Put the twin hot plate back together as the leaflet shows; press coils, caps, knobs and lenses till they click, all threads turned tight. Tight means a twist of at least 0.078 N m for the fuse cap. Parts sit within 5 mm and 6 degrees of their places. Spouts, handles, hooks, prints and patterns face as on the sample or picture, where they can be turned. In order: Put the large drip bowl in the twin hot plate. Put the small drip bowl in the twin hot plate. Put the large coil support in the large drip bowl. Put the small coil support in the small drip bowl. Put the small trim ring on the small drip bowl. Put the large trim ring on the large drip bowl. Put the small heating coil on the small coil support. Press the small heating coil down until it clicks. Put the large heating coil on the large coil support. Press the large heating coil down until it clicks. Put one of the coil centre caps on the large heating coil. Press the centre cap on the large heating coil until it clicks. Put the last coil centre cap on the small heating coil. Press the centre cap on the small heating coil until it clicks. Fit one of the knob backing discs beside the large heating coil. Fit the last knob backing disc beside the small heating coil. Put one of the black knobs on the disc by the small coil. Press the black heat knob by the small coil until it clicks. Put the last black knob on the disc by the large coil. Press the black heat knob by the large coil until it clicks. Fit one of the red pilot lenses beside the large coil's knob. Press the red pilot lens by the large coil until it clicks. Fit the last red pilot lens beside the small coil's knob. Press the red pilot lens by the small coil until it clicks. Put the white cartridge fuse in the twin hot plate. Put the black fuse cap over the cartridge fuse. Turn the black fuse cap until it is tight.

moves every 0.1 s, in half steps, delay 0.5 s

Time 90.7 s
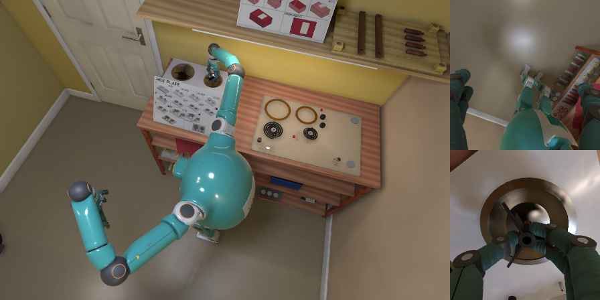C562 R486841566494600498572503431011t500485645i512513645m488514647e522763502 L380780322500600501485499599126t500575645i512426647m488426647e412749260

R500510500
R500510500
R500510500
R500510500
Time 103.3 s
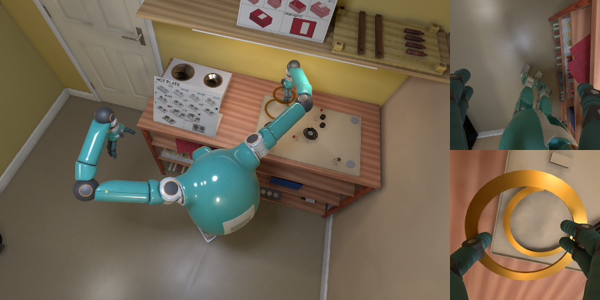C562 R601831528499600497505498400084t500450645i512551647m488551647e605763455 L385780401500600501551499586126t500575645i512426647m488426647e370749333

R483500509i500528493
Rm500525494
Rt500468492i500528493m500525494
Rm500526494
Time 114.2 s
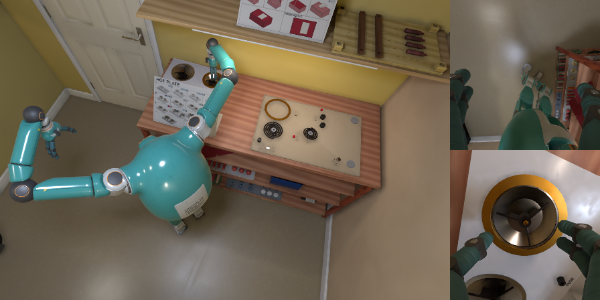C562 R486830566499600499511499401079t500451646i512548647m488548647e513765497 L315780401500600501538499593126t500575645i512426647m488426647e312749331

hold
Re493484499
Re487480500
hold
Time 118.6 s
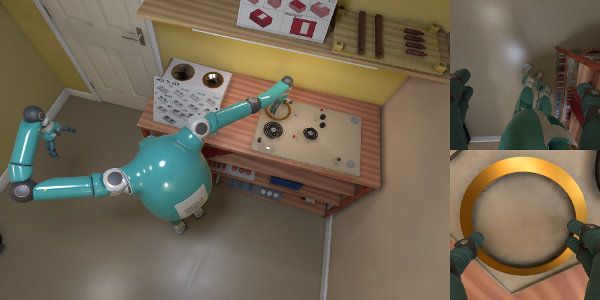C562 R598851516500600501430500429103t500439646i512559647m488559647e544784465 L315780401500600501538499593126t500575645i512426647m488426647e312749331

hold
hold
R495500503e509502489 B499500499
R485500511500498500500e518506476 B498498497
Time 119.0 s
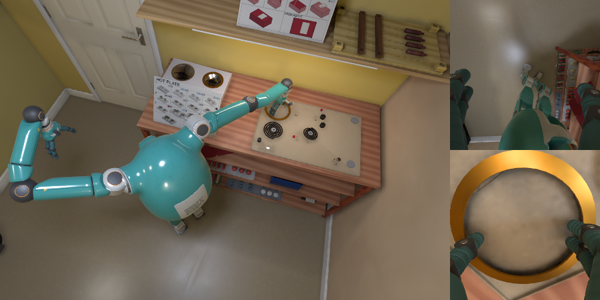C562 R598854516499600501430500429103t500439646i512559647m488559647e541787470 L315780401500600501537499593126t500575645i512426647m488426647e312749331

R475502518 B495496493
R467502527500496500500 B493495490
R459502531500494500500 B491494487
R453500537500494500500 B490493486
R453500534500496500500 B490493486
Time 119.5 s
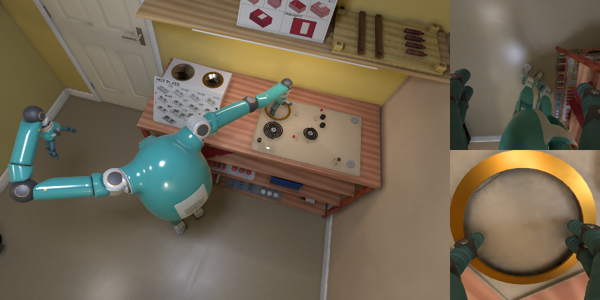C562 R598854517499600501430500429103t500439646i512559647m488559647e541788469 L315780401500600501538499593126t500575645i512426647m488426647e312749331

R459500531502496501500 B492493488
R466500525502496501500 B493495491
R477500518 B495497494
hold
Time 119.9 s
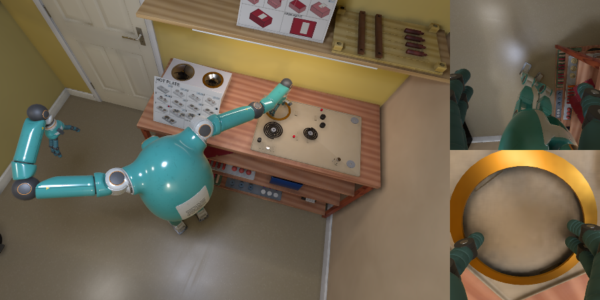C562 R598855517499600501430500428103t500439646i512559647m488559647e550789459 L319780403500600501540499592126t500575645i512426647m488426647e314749333

hold
R499500502
hold
hold
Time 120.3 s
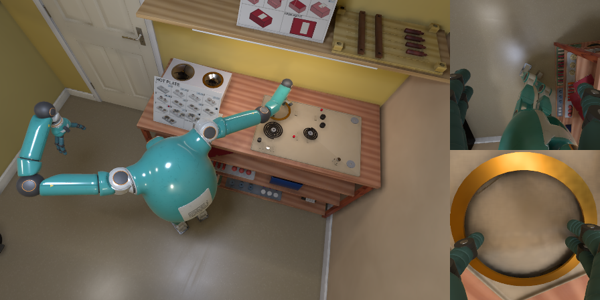C562 R599855516499600501430500429103t500439646i512559647m488559647e557789453 L325780406500600501543499590126t500575645i512426647m488426647e317749337

hold
hold
hold
R502502501
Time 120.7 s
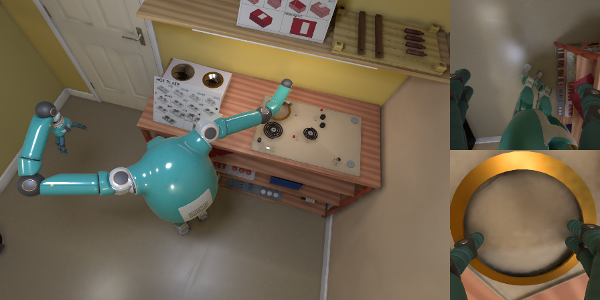C562 R598854516499600501430500429103t500439646i512559647m488559647e558789453 L325780407500600501544499590126t500575645i512426647m488426647e317749337

R502506501
R502504501498500499500
R500502500
hold
hold
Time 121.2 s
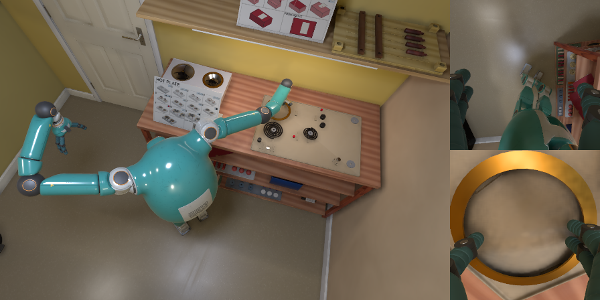C562 R598855516499600501430500429103t500439646i512559647m488559647e558789453 L325780407500600501544499590126t500575645i512426647m488426647e317749337

Rt500496500i500504500m500504500
R500504500t500490500i500511500m500511500
Rm500510500
hold
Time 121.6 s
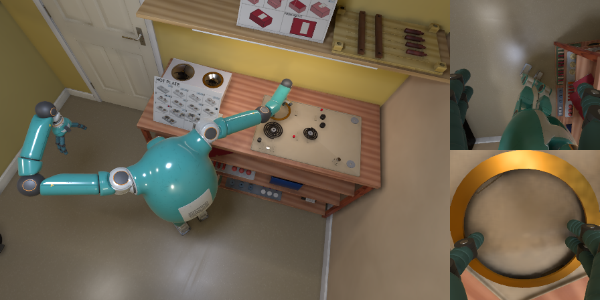C562 R599855516499600501430500429103t500439646i512559647m488559647e558790454 L325780407500600501544499590126t500575645i512426647m488426647e317749337

Rt500495499m500504499
Rt500494498i500504499m500505499
Rt500493497m500505498
Rt500492497i500505498m500506498
Rt500491497i500506498m500507498
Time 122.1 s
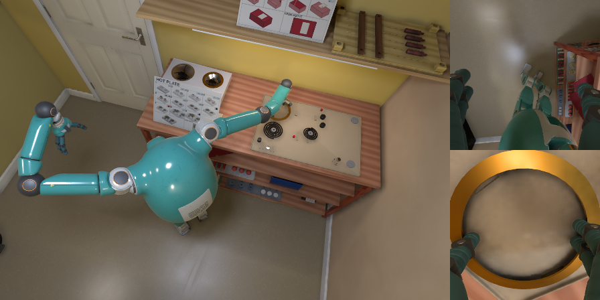C562 R599856516500600501430500429115t500434647i512567647m488566648e557790454 L325780407500600501544499590126t500575645i512426647m488426647e317749337

Rt500490497
Rt500489497i500507497m500508497
R501498498t500488497i500508497m500509497
R501494498t500488496m500510496
R500490500i500510497m500511496
R499486502t500488495m500512495
R499480502i500511496
R500478500t500487495m500512496
R500486500t500486495i500511496m500513496
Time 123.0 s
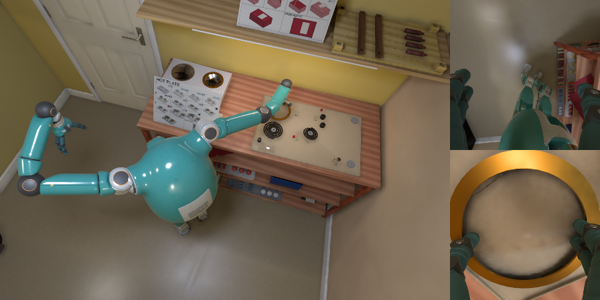C562 R599855516499600501430500429116t500433647i512566648m488566648e558790454 L325780407500600501544499590126t500575645i512426647m488426647e317749337

Ri500511496
Ri500511496m500514495
Ri500512496
R500496500t500485494i500512495
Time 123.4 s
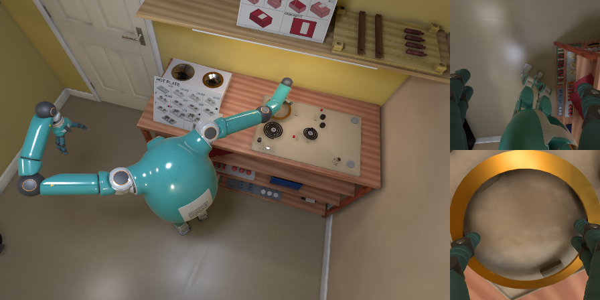C562 R598852516499600501430500429116t500434647i512567647m488567647e558788453 L325780407500600501544499590126t500575645i512426647m488426647e317749337

R501478498i500512495m500515494
R499458502t500484494i500512495
R486436509i500513495
R470424518502502501500m500515493
R442432532500504500500e500478503
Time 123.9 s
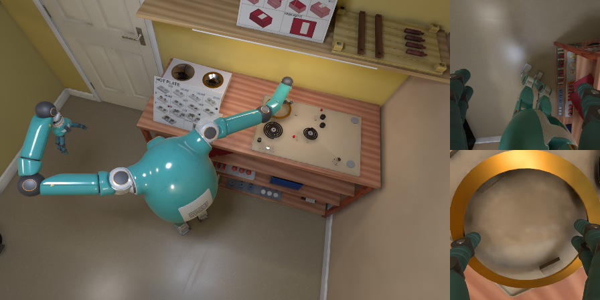C562 R598851516499600501430500429116t500435647i512568647m488567648e558787453 L325780407500600501544499590126t500575645i512426647m488426647e317749337

R417450547500506500500i500513495m500516493e496486512
R403472556500506500500e491492523
R396490559500506500500
R395498560500508500500i500514494m500517493e482472536
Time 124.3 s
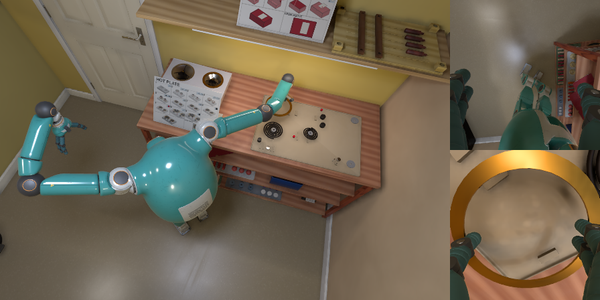C562 R597842517499600501430500429116t500435647i512568647m488568647e559783452 L325780407500600501544499590126t500575645i512426647m488426647e317749337

R396496559502510501500e478454541
R399496558500510503500t500483494e467436550
R399498558502508501500m500517493e455428556
R398496560502508501500i500514495e444434561
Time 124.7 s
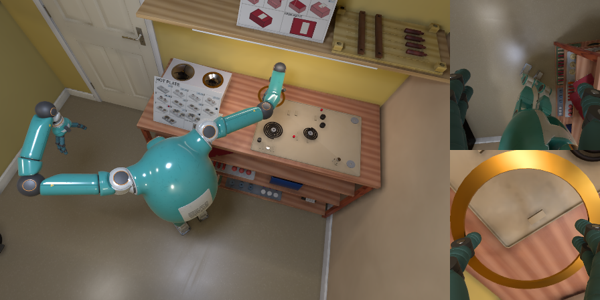C562 R581831526500600501427500431116t500436647i512569647m488568647e559779454 L325780407500600501544499590126t500575645i512426647m488426647e317749337

R396498559500508500500m500517493e440452563
R402496558502508501500t500482494m500518493e440470560
R408500552502506501500e446490555
R419498545502504501500e452498547
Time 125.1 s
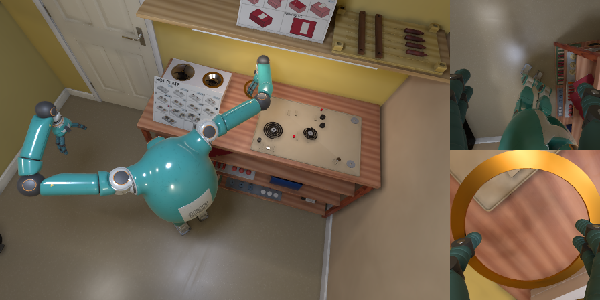C562 R558831538499600501423500436116t500436647i512569647m488568647e553770463 L325780407500600501544499590126t500575645i512426647m488426647e317749337

R433500538500504500500e455500539
R450498528t500480493
R466498520
R482498512
